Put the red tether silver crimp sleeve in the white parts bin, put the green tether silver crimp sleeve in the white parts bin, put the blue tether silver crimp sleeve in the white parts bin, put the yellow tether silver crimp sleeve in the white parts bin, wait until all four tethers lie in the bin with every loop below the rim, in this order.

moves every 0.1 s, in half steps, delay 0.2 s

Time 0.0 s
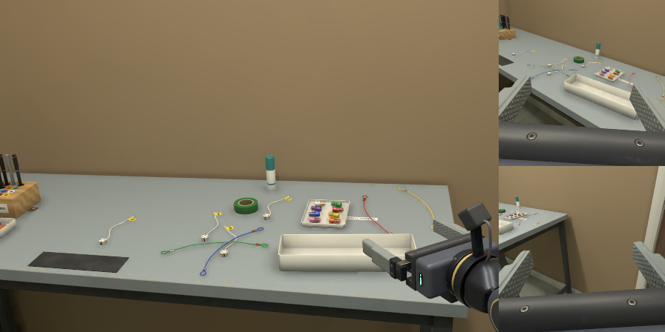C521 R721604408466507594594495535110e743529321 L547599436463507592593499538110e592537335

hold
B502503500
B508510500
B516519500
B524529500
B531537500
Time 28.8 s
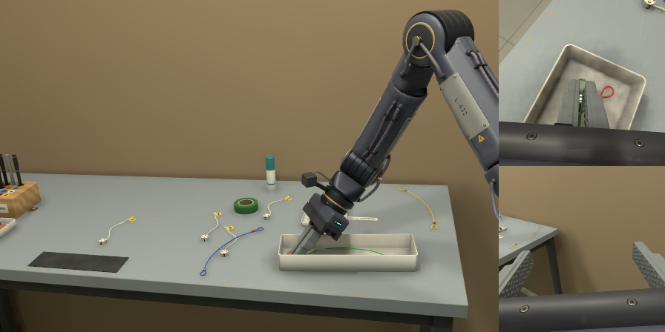C521 R705604474466507594594495535110e728529387 L512654517437576485476500597005e576541498

hold
hold
hold
L506474499500500502500
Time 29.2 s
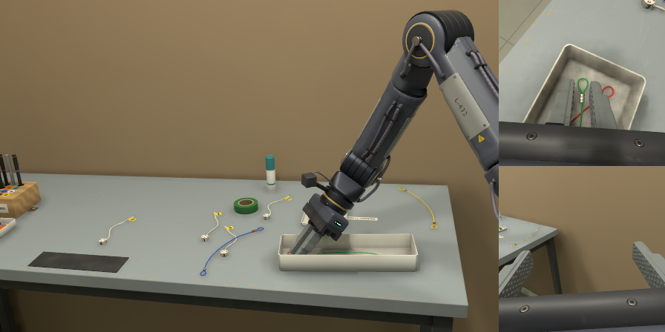C521 R705604474466507594594495535110e728529387 L512654517437577485476500597016e576541498

L512452500501500504500
L510462499e516478482
Le523494505
Le529504520
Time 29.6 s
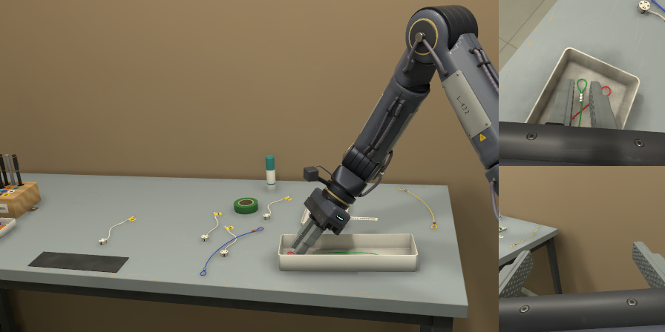C521 R705604474466507594594495535110e728529387 L514648518436576485476499597016e578537494

Le534506523
Le536506523
Le534508523
Le536510523
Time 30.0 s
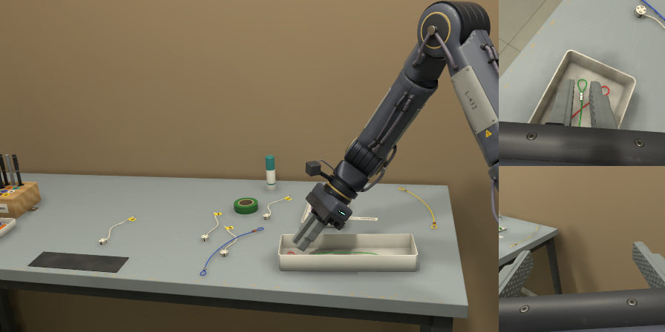C521 R705604474466507594594495535110e728529387 L514647518436576485476499597016e585538499

L500498498e536512523
L500496498500500500536e533512521
L496472499500508502500e528492498
L492442499499518504500
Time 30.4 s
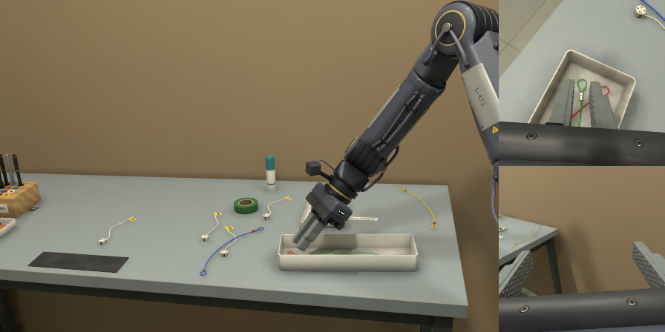C521 R705604474466507594594495535110e728529386 L514647518436576485476499597016e592540503

L479440495499526504500
L465462493501534504500
L457484494501538504500
L455490496501540504500
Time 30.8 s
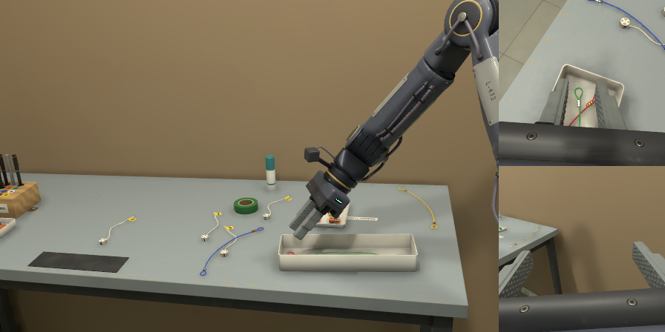C521 R705604474466507594594495535110e728529387 L511638518433574494490499600043e593534496

L455492494501540504500
L457494494500540502500e526550567
L459492496500540502500e509558565
L457492494501540504500
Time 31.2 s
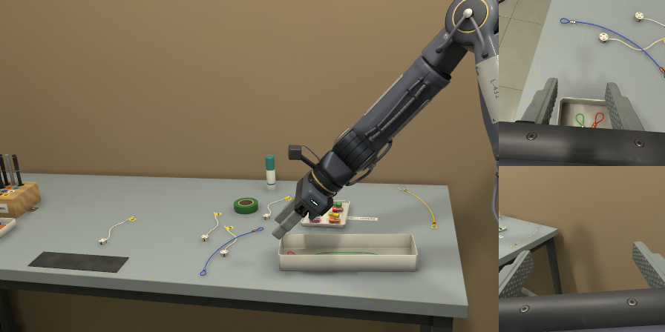C521 R705604474466507594594495535110e728529387 L501636517432572514519500598052e596540503

L457496494503540504500
L457496494503540504500
L459498494502540502500
L461498494502540502500
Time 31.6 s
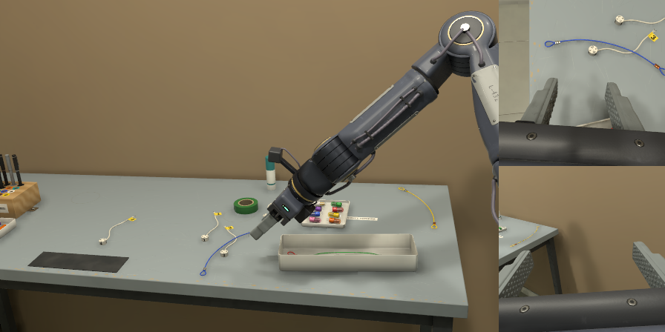C521 R705604474466507594594495535110e728529387 L492635516438571533547500588052e589549511

L461498494502540502500
L461498494502540502500
L461498494502540502500e426538491
L460498492502540502500e425542487
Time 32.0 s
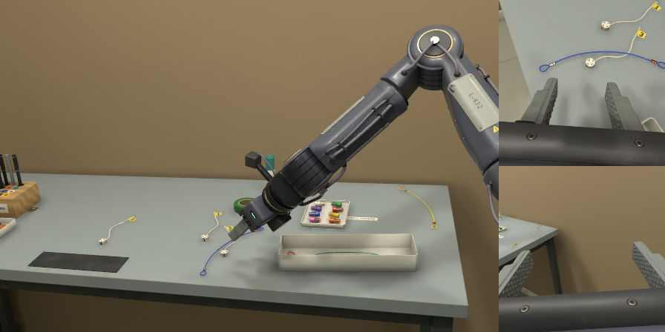C521 R705604474466507594594495535110e728529387 L484635515449570550571500571052e573554509

L462502491502540502500e424546481
L464504491504538501500e426546476
L462508491504538501500e423552471
L462512489502540502500e424556464
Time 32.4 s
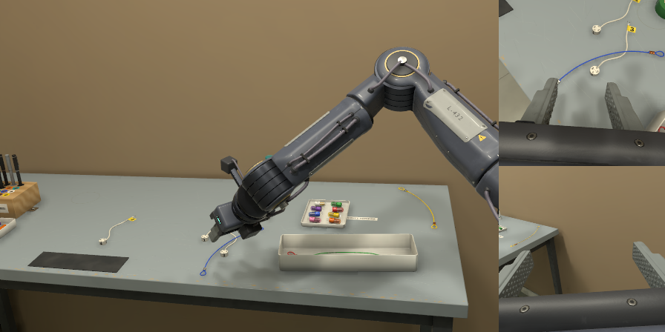C521 R705604474466507594594495535110e728529387 L475636514465569564588500547052e558563505

L464516489502540502500e428558460
L466516491504536501500e433558457
L473514492504530501500
L481510493502522500500
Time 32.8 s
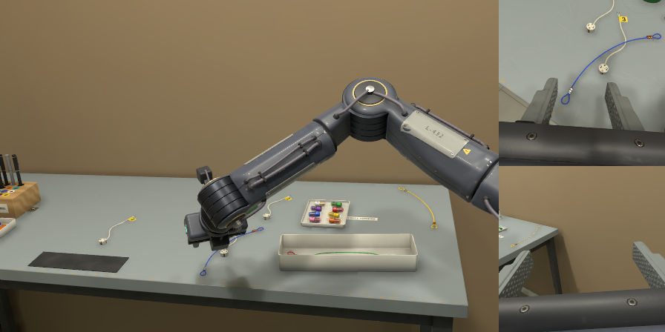C521 R705604474466507594594495535110e728529387 L467639512485567572598500521052e543575497

L491504495500512500500
hold
hold
L500498498
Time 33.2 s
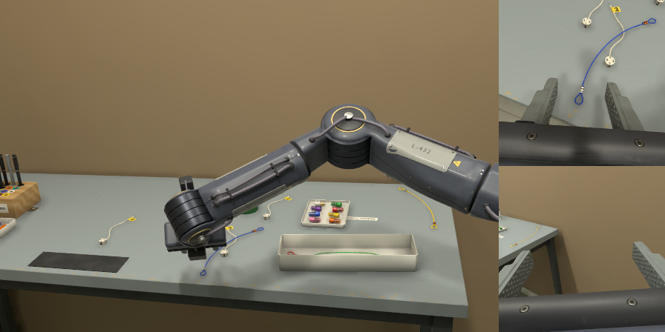C521 R705604474466507594594495535110e728529387 L464641511495567575600500507052e538580493

L500498498502500500474
L501514510
L501536524
L503548532500498502500
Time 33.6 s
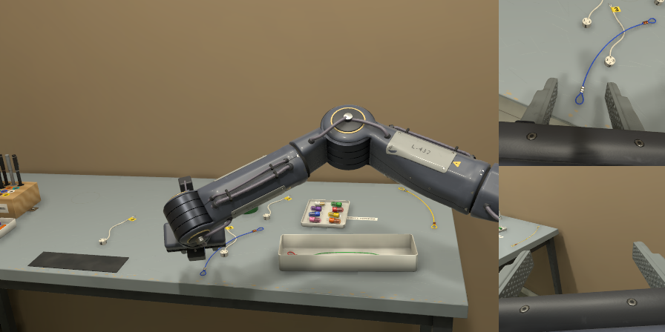C521 R705604474466507594594495535110e728529387 L464642512495566575600500507043e537581492

L500550530
L501542520500498500500
L501534510
L502522502
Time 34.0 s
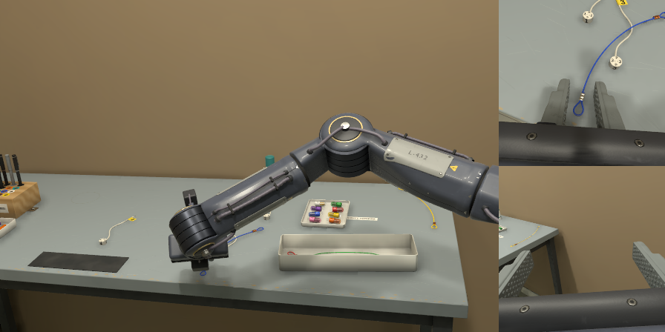C521 R705604474466507594594495535110e728529387 L464652518494566575600500508026e537586495

L502514500e501514504
L502506500
L502504500500500500474
hold
